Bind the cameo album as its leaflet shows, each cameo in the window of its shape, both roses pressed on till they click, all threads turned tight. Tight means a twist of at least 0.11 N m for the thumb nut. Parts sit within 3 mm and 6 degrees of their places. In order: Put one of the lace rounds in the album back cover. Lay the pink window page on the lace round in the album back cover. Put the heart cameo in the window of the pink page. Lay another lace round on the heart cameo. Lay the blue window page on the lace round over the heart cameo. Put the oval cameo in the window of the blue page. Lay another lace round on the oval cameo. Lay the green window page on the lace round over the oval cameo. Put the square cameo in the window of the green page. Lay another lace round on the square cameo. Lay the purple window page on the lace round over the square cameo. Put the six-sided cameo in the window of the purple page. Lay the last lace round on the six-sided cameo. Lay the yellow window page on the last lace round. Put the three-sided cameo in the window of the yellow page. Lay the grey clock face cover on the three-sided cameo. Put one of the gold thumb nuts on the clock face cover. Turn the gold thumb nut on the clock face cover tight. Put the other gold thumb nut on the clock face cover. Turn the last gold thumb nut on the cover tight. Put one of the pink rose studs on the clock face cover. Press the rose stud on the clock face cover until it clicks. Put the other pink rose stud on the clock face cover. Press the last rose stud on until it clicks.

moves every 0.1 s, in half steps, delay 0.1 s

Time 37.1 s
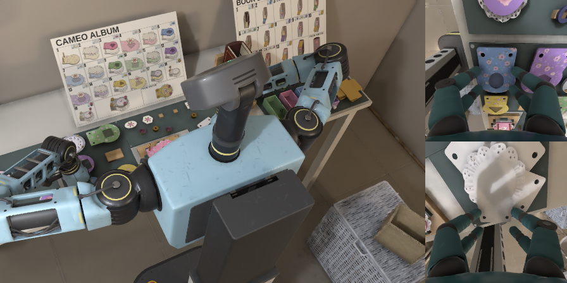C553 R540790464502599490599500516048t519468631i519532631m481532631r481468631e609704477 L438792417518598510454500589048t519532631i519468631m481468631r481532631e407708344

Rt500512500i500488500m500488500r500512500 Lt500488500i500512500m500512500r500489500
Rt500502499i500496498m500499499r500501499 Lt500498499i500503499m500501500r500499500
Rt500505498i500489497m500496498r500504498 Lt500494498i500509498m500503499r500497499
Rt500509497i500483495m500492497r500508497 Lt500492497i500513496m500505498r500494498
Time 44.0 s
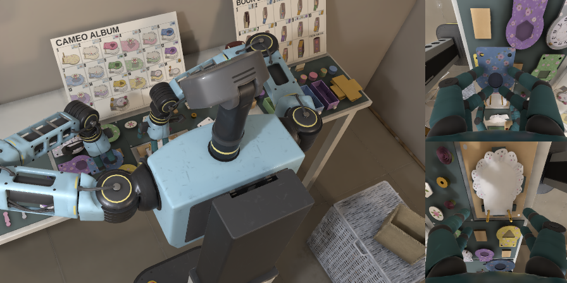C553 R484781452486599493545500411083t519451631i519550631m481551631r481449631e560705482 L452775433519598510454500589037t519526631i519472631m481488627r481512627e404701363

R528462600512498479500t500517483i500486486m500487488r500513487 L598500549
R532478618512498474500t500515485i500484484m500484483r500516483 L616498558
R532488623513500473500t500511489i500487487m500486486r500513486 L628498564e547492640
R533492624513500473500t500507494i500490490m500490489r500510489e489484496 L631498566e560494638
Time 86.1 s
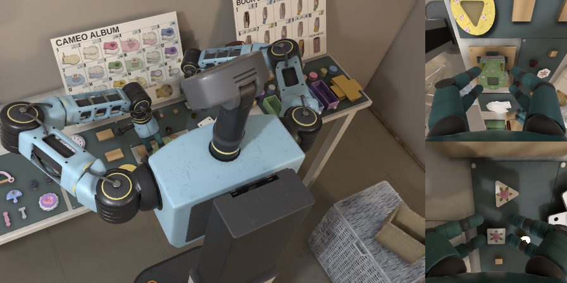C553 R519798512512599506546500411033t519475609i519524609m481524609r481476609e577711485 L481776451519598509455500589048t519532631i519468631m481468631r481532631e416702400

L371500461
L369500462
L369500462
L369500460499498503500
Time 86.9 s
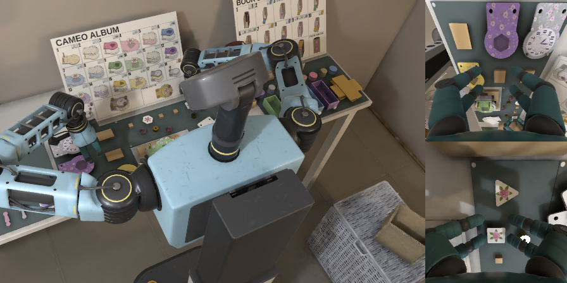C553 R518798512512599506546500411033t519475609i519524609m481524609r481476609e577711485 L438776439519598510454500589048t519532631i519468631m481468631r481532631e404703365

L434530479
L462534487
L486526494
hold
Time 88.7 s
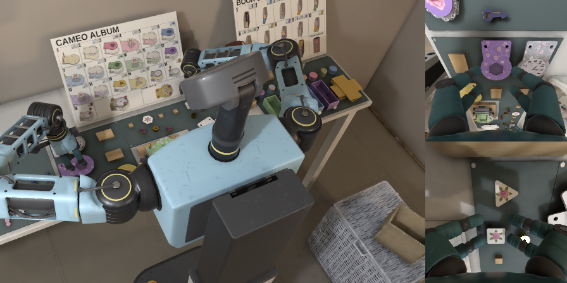C553 R519798512512599506546500411033t519475609i519524609m481524609r481476609e577711485 L427782436519598509454500589048t519532631i519468631m481468631r481532631e404705359

R502502499t500512500i500488500m500488500r500512500
Rt500501498i500498498m500497498r500503498
Rt500500498i500498497m500495496r500505496
Rt500499498m500494495r500506495
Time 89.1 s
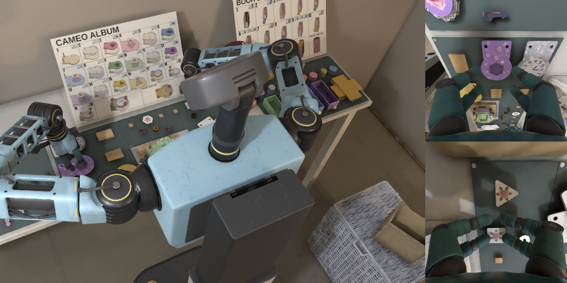C553 R519798512512599506546500411009t519488609i519513609m481517611r481483611e577711485 L427782436519598510454500589048t519532631i519468631m481468631r481532631e404705359

hold
R503500496m500494496
R502488490
R499478476
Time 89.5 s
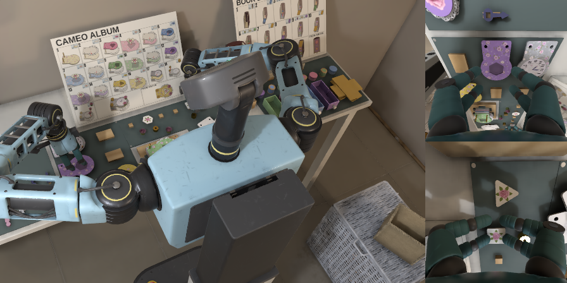C553 R519798512512599506546500411009t519487607i519512607m481517610r481483610e577711485 L427782436519598509454500589048t519532631i519468631m481468631r481532631e404705359

R496470446
R492472417
R489476389e503480501
R486480373500502500500e494482501
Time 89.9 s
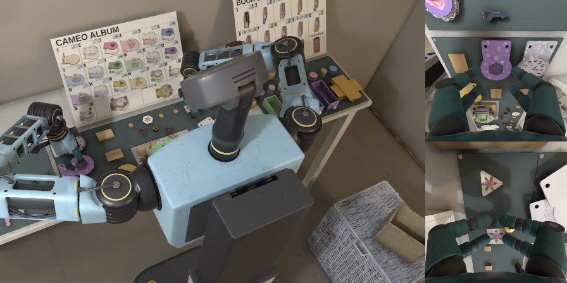C553 R517794503512599507546500411009t519487607i519512607m481517610r481483610e579708485 L427782436519598509454500589048t519532631i519468631m481468631r481532631e404705359

R485482362499502498500e485484501
R486482360
R488484368
R488484381
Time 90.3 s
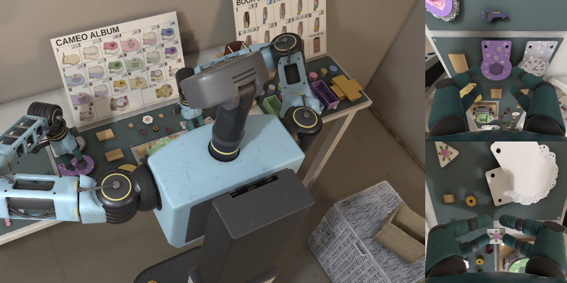C553 R515791481512599507546501411009t519487607i519512607m481517610r481483610e578705485 L427782436519598509454500589048t519532631i519468631m481468631r481532631e404705359

R491488406
R495490431
R497494459
hold
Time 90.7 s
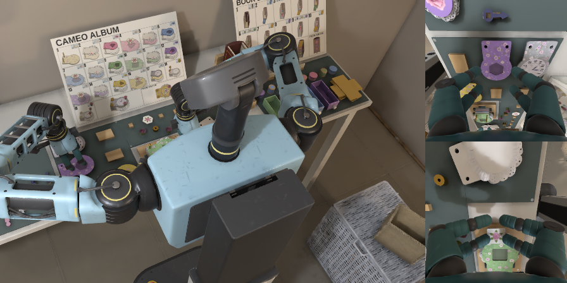C553 R513789466513599507546501411009t519487607i519512607m481517610r481483610e574705485 L427782436519598509454500589048t519532631i519468631m481468631r481532631e404705359

hold
hold
hold
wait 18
R495502494
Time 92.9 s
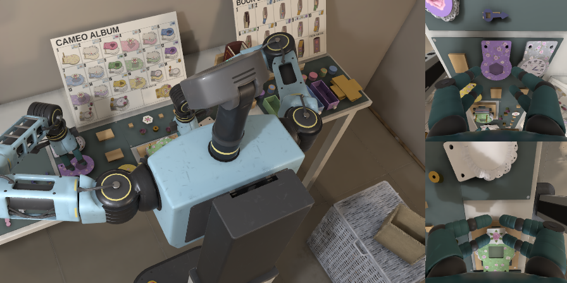C553 R513788464513599506546500411009t519487607i519512607m481517610r481483610e573705485 L427782436519598510454500589048t519532631i519468631m481468631r481532631e404705359

R486502489
R471504483
R461504479
R453504477501502502500
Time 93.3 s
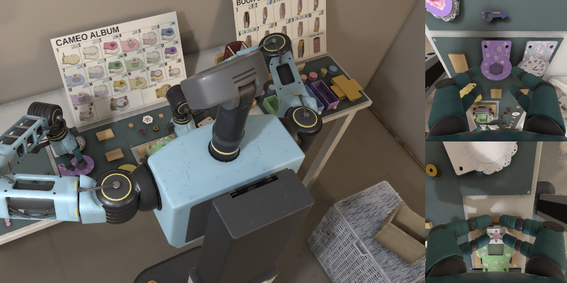C553 R510789463513599506546500411009t519487607i519512607m481517610r481483610e570706484 L427782436519598509454500589048t519532631i519468631m481468631r481532631e404705359

R454506476
R466510481499500503500
R480514487
hold
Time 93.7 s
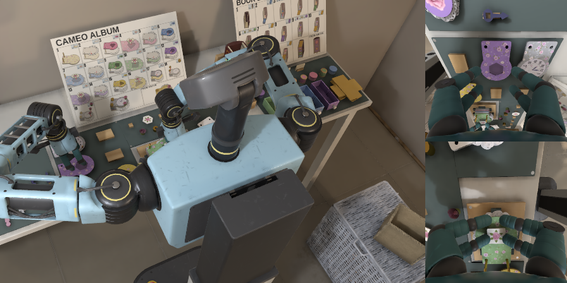C553 R503790459513599506545500411009t519487607i519512607m481517610r481483610e562708483 L427782436519598509454500589048t519532631i519468631m481468631r481532631e404705359

R499506498
hold
hold
hold
hold
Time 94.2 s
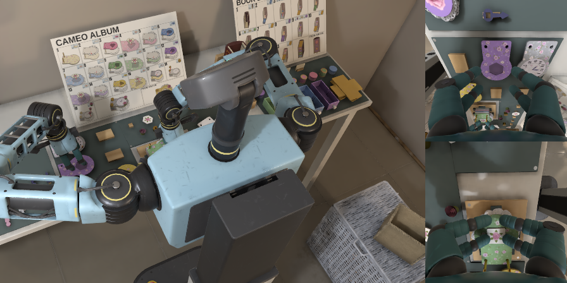C553 R502792459512599506545500411009t519487607i519512607m481517610r481483610e561709483 L427782436519598510454500589048t519532631i519468631m481468631r481532631e404705359

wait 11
R502500499r500505496
Rt500497501i500503501m500498498r500502498
R502502499t500492502i500509502m500503499r500497499
Rt500490502i500511503m500507500r500494500
Ri500509502m500507500r500493500
R504498498
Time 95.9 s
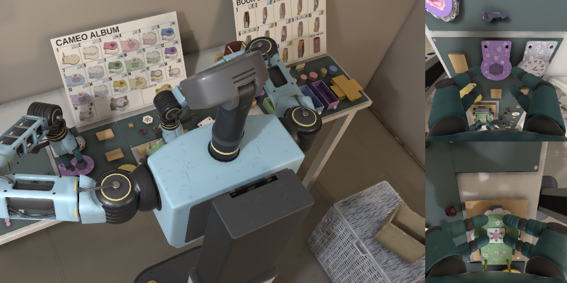C553 R502792459512599506545500411022t519480609i519519608m481519609r481481608e561709483 L427782436519598510454500589048t519532631i519468631m481468631r481532631e404705359

R504488498i500503500m500504500r500496500
R502474499t500499500r500497501
R502456499m500501501r500499501
R502444499m500499500e505466502 Le499502503
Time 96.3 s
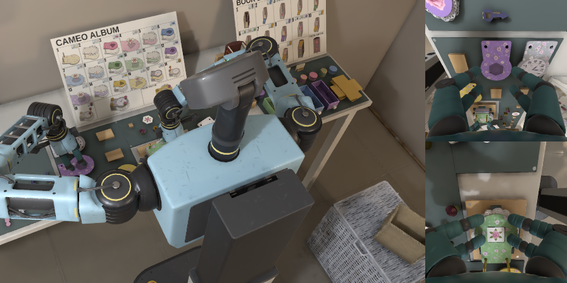C553 R502790459512599506545500411031t519476609i519524609m481525609r481475609e561708483 L427782436519598509454500589048t519532631i519468631m481468631r481532631e404705359

R502446499r500501500
R504456498
R502474499
R502486499500500500500
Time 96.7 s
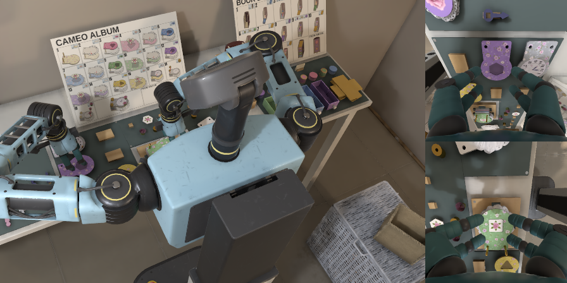C553 R502782459512599506545500411032t519476609i519524609m481524609r481476609e562703483 L427782436519598509454500589048t519532631i519468631m481468631r481532631e404705359

hold
hold
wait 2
Rt500495507i500505507m500505507r500495507
Rt500483517i500518518m500518518r500482518
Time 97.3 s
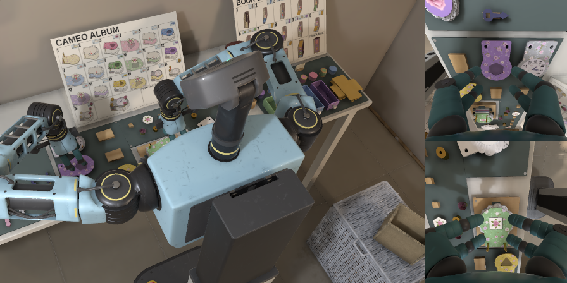C553 R502780459512599506545500411032t519476609i519524609m481524609r481476609e563702483 L427782436519598509454500589048t519532631i519468631m481468631r481532631e404705359

Rt500470520i500532521m500533521r500468521
Rt500467514i500532515m500532515r500468515
Rt500478506i500526506m500526506r500474506
Rt500488501
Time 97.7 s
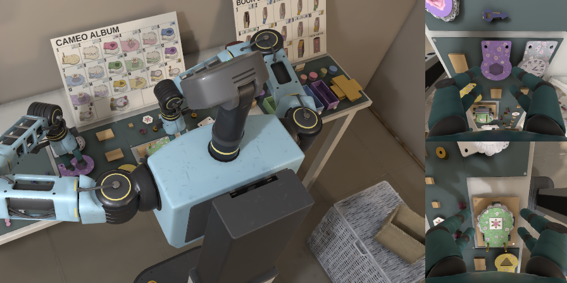C553 R502780459512599506545500411090t519446631i519552630m481552630r481448631e563703483 L427782436519598510454500589048t519532631i519468631m481468631r481532631e404705359

hold
hold
R509500500501486502500t500505500i500494500m500494500r500506500
R515500504499470503500t500512500i500488500m500488500r500512500
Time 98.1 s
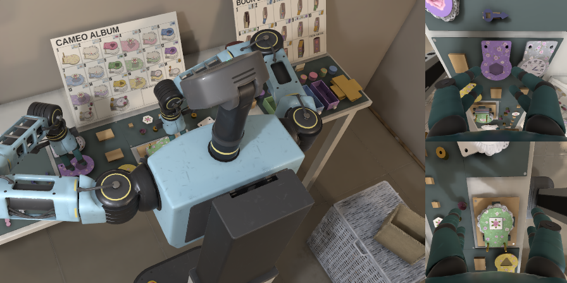C553 R502780459512599506545500411112t519434632i519566631m481566631r481434631e563703483 L427782436519598510454500589048t519532631i519468631m481468631r481532631e404705359

R528500506497446504500
R536498509497428504500t500509499i500490499m500489499r500510499
R546498511496408504500t500510499i500490499m500489499r500510499
R552498514495394503500t500510500i500489500m500489500r500510500
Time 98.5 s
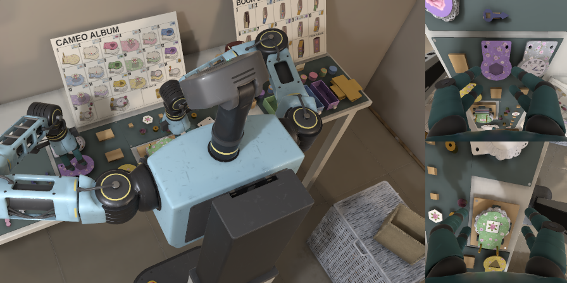C553 R505780460509599508566500425091t519447632i519554631m481554631r481446632e567702484 L427782436519598510454500589048t519532631i519468631m481468631r481532631e404705359

R559500520495388503500t500511500i500488500m500488500r500511500
R561500523494384501500t500512500i500488500m500487500r500512500e587486499
R562500525494384501500t500511500i500488500m500488500r500511500e584484494
R559500529493382499500t500505500i500495500m500495500r500509500
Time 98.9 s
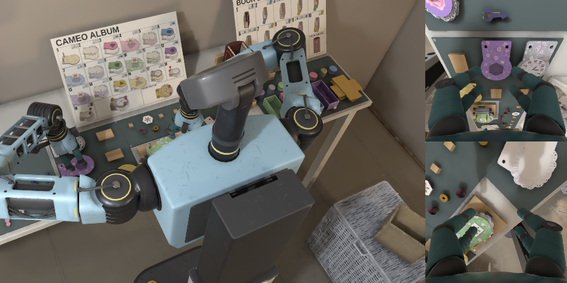C553 R514780463502600508597500478064t519460631i519541631m481540631r481458631e580700485 L427782436519598510454500589048t519532631i519468631m481468631r481532631e404705359

R559500533492382497500t500504500i500495500m500496500r500505500
R560500535492382497500m500497500
R557498539494382496500t500506499i500491499m500491499r500507499
R556498541495382494500t500502500i500497500m500497500r500503500
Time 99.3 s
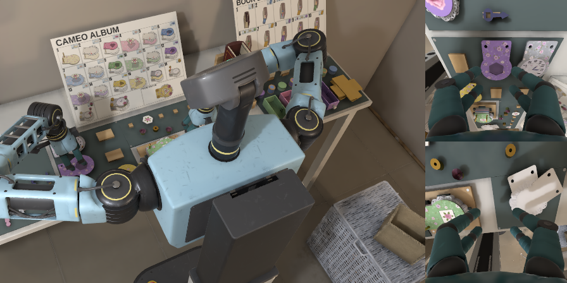C553 R523781468498600503590500544051t519467631i519534631m481533631r481466631e594699483 L427782436519598510454500589048t519532631i519468631m481468631r481532631e404705359

R553500543496382493500t500499500i500501500m500501500r500501500
R549500545496382493500t500498500i500502500r500498500e539494485
R546500547496382493500e531492487
R542500548498382492500e526492489
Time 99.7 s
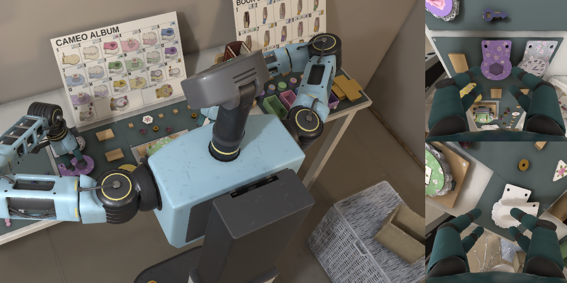C553 R532781475500600500543500590047t519468631i519531631m481531631r481469631e603699480 L427782436519598509454500589048t519532631i519468631m481468631r481532631e404705359

R540500545500382491500e518496491
R536500545503382492500e516498492
R533500544503382492500e514496493
R530498543504384494500e518498491
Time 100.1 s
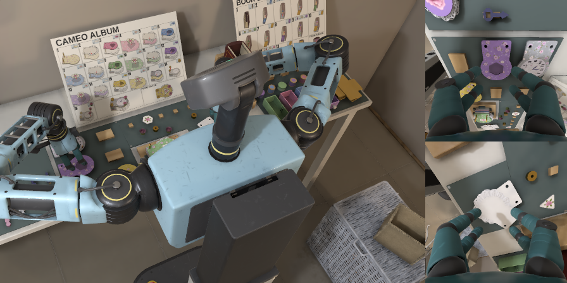C553 R539781483504600501477500597047t519468631i519532631m481532631r481468631e607698478 L427782436519598509454500589048t519532631i519468631m481468631r481532631e404705359

R528498538504394494500e518496491
R523500533504406496500
R519500524504426496500
R512500516505446497500
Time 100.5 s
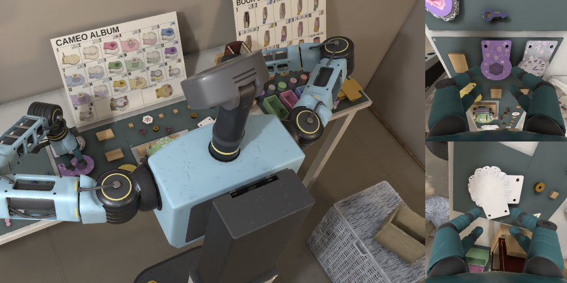C553 R543781490505600506425500566047t519468631i519532631m481532631r481468631e611697476 L427782436519598509454500589048t519532631i519468631m481468631r481532631e404705359

R506498508504468498500
hold
hold
hold
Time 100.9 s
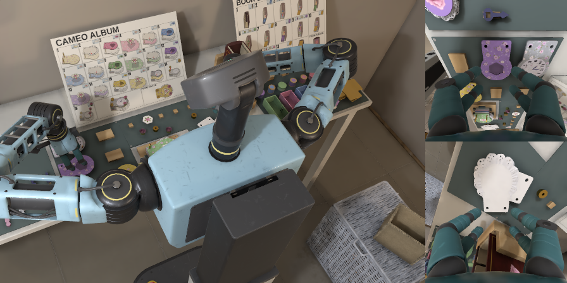C553 R544781492505599509411500545047t519468631i519532631m481532631r481468631e612698475 L427782436519598509454500589048t519532631i519468631m481468631r481532631e404705359

hold
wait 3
R503510501500502500500 L501510497
R503522501500504500500 L501522497
R504540503 L502538499
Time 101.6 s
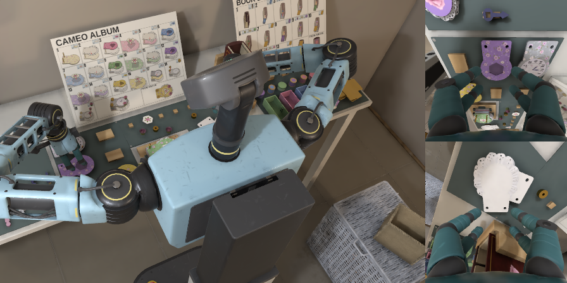C553 R545781493505599510411500546047t519468631i519532631m481532631r481468631e612698475 L427782436519598509454500589048t519532631i519468631m481468631r481532631e404705359

R504550503500506500500e488530508 L502548499
R504548503 L502548499e500510518
R503538501 L501538497
R502522499 L501522497
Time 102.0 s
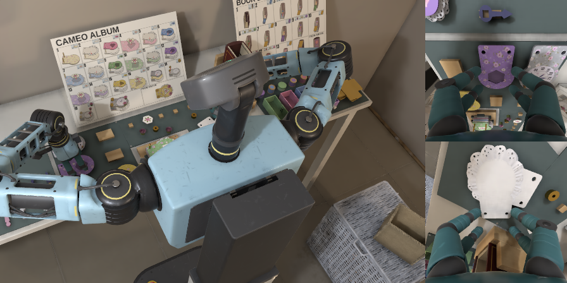C553 R545789493505599509412500548047t519468631i519532631m481532631r481468631e610701476 L427790436519598509454500589048t519532631i519468631m481468631r481532631e404707361

hold
hold
hold
Rt500506500i500494500m500494500r500506500 Lt500494500i500506500m500506500r500494500
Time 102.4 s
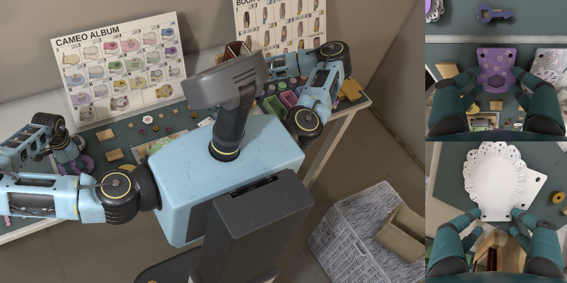C553 R545791493505599509412500548047t519468631i519532631m481532631r481468631e610702477 L427792436519598509454500589048t519532631i519468631m481468631r481532631e404707362

Rt500512500i500488500m500488500r500512500 Lt500488500i500512500m500512500r500488500
Rt500512500i500488500m500488500r500512500 Lt500488500m500512500r500488500
Rt500508500r500509500 Lt500489500i500512500r500489500
Rt500503499i500493498m500498499r500502499 Lt500500499i500500499m500506500r500495500
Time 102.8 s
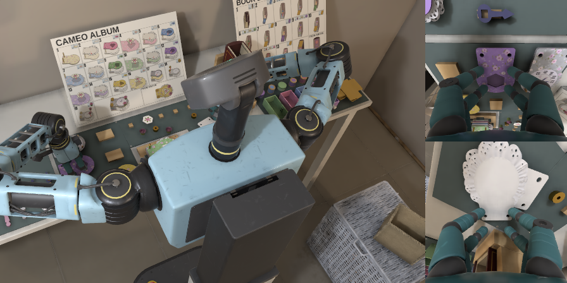C553 R545791493505599509412500548037t519475632i519528632m481521631r481478631e610702477 L427792436519598510454500589037t519526632i519472632m481479631r481521631e404707362

Rt500507497i500487496m500495497r500506497 Lt500496498i500505498m500503499r500498499
Rt500509496i500482494m500491496r500509496 Lt500492497i500511497m500507497r500495498
Ri500483495m500492497 Lt500488497i500516496m500512495r500489496
R501496497r500505498 L501498497t500487496i500519495m500512495r500488495
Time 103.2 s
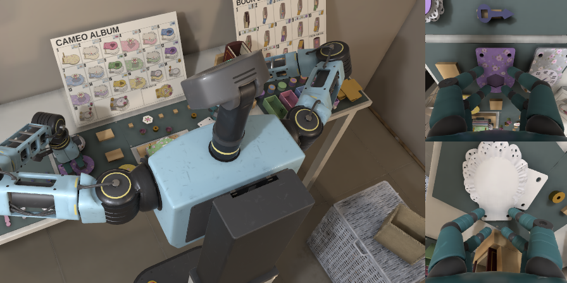C553 R545791493505599509412500548037t519474631i519527632m481515628r481486628e610702477 L427792436519598509454500589037t519526631i519472631m481485630r481516630e404707362

R498484496500506500500r500501499 L504488498m500508497r500492497
R496472491500518500500 L510474497
R487468482500542500500 L526460494t500487497
R479472470500568500500 L548450489
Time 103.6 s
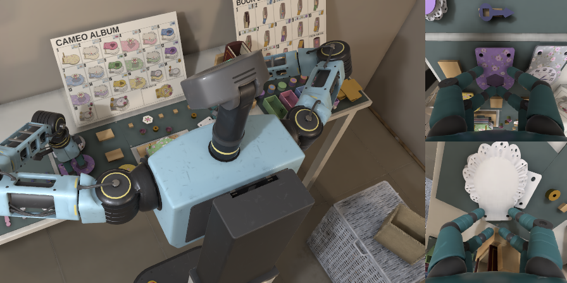C553 R544788493506599509415500553037t519474631i519527632m481512627r481488627e610701477 L428790436519598510454500589037t519525631i519471632m481493627r481507627e404707362

R469480460502590499500 L571446485
R463486452502606499500 L585444482
R460490446501614497500 L589450480
R454490444500618500500 L581456482500502500500
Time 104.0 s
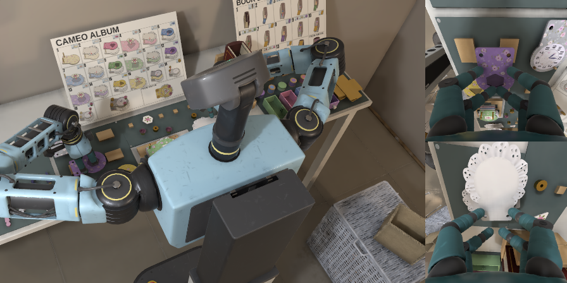C553 R539785486510599506452500588037t519474631i519527632m481512627r481488627e605701479 L439781434518598510454500589037t519525631i519471632m481493627r481507627e404705360

R452490444500618500500e446502518 L562466485
R450490444500618500500 L546474488
R446490444499618498500 L528484493
R444488445499618498500
